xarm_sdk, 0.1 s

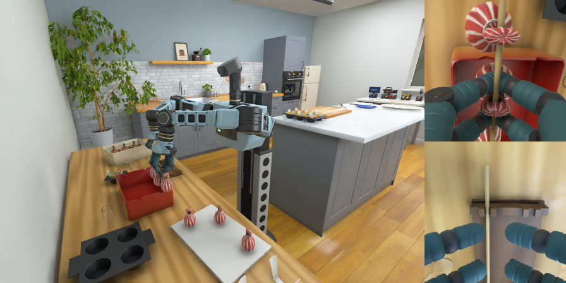R 428 -283 92, 0 0 -100, -100 4 0, 15, tips 19 -15 109, 19 15 109, -19 16 109, -19 -16 109. L 555 149 166, 26 1 -97, 96 6 26, 0, tips 19 3 129, 19 -1 129, -19 -3 129, -19 1 129. Base. Camera 773 888 540, -51 -80 -32, -84 54 -2
right.set_servo_cartesian([428.2, -283.4, 91.5, 180.0, 0.2, -92.2])
right.set_gripper_position(111)
right.move_thumb(18.6, -15.5, 109.2)
right.move_index(18.6, 15.4, 109.1)
right.move_middle(-18.6, 15.6, 109.4)
right.move_ring(-18.6, -15.5, 109.1)
left.set_servo_cartesian([555.0, 148.6, 165.6, 165.0, 0.1, 93.4])
left.set_gripper_position(0)
left.move_thumb(18.8, 2.6, 129.5)
left.move_index(18.6, -1.2, 128.7)
left.move_middle(-18.6, -3.1, 129.2)
left.move_ring(-18.6, 0.7, 129.1)
base.move(0.0, 0.0, 0.0)

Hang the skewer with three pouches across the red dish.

right.set_servo_cartesian([437.0, -317.4, 81.3, 180.2, -0.2, -93.3])
right.set_gripper_position(109)
right.move_thumb(18.6, -15.5, 109.1)
right.move_index(18.6, 15.1, 108.9)
right.move_middle(-18.6, 15.7, 109.3)
right.move_ring(-18.6, -15.8, 109.3)
left.set_servo_cartesian([615.0, 157.6, 165.3, 159.1, 0.2, 90.6])
left.move_thumb(18.7, -1.8, 127.0)
left.move_index(18.6, 6.3, 124.9)
left.move_middle(-18.6, 5.5, 125.2)
left.move_ring(-18.6, -6.4, 125.2)
base.move(-0.1, 0.0, 0.0)
